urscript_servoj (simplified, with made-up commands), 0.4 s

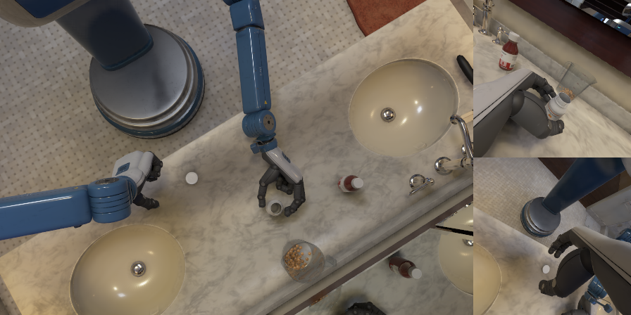R joints 95 36 -110 106 -74 66 70, 641 -100 205, 41 11 -90, -90 20 -39, 77, tips 21 17 177, 34 115 178, 9 116 178, -14 57 94, -30 55 85. L joints 19 26 -34 83 -15 -25 125, 885 189 46, 61 -66 -44, -73 -68 0, 63, tips 21 -24 176, 33 -108 178, 9 -109 177, -14 -57 89, -31 -56 83. Torso joints 542. Camera 780 104 1247, -8 5 -100, 52 85 0
right: servoj([1.6527, 0.6308, -1.9191, 1.8449, -1.2931, 1.1572, 1.2153])
right: rq_move(111)
right: set_thumb([0.021, 0.017, 0.177])
right: set_index([0.034, 0.115, 0.178])
right: set_middle([0.009, 0.116, 0.178])
right: set_ring([-0.014, 0.057, 0.094])
right: set_little([-0.030, 0.055, 0.085])
left: servoj([0.3332, 0.4547, -0.5860, 1.4403, -0.2672, -0.4278, 2.1762])
left: rq_move(136)
left: set_thumb([0.021, -0.024, 0.176])
left: set_index([0.033, -0.108, 0.178])
left: set_middle([0.009, -0.109, 0.177])
left: set_ring([-0.014, -0.057, 0.089])
left: set_little([-0.031, -0.056, 0.083])
set_torso([0.542])

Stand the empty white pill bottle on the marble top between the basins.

right: servoj([1.6528, 0.6310, -1.9193, 1.8457, -1.2935, 1.1570, 1.2160])
right: set_thumb([0.022, 0.018, 0.177])
right: set_index([0.034, 0.116, 0.178])
right: set_little([-0.030, 0.055, 0.084])
left: servoj([0.2882, 0.5264, -0.5716, 1.5372, -0.2243, -0.4524, 2.1712])
left: rq_move(89)
left: set_thumb([0.021, -0.011, 0.176])
left: set_index([0.033, -0.122, 0.178])
left: set_middle([0.009, -0.122, 0.177])
left: set_ring([-0.014, -0.057, 0.093])
left: set_little([-0.030, -0.056, 0.083])
